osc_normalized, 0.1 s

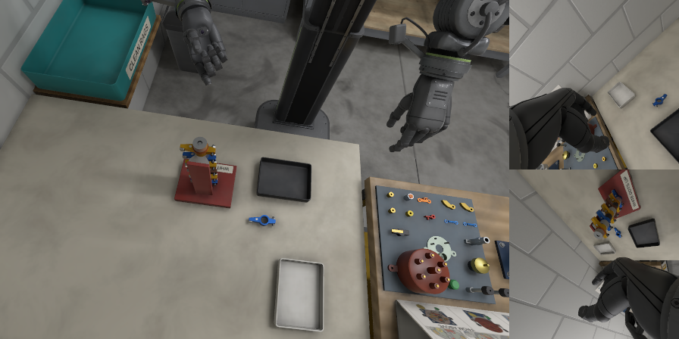R 503 -353 411, 87 31 39, 30 30 -91, 27, tips 12 12 105, 12 66 105, 5 37 62, -8 34 55, -18 33 50. L 543 1 360, 0 0 -100, -100 0 0, 26, tips 12 -13 105, 13 -65 105, 5 -37 62, -9 -34 56, -18 -33 50. Base. Camera 823 -266 748, -40 5 -91, -11 99 11

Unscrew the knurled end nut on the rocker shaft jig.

[0.015, 0.007, 0.004, 0.098, 0.008, -0.021, 0.35, 0.000, 0.000, 0.000, 0.000, 0.000, 0.000, 0.000, 0.000, 0.000, 0.000, 0.000, 0.000, 0.000, 0.000, 0.000, 0.000, 0.000, 0.000, 0.000, 0.000, 0.000, 0.37, 0.000, 0.000, 0.000, 0.000, 0.000, 0.000, 0.000, 0.000, 0.000, 0.000, 0.000, 0.000, 0.000, 0.000, 0.000, 0.000, 0.000, 0.000]
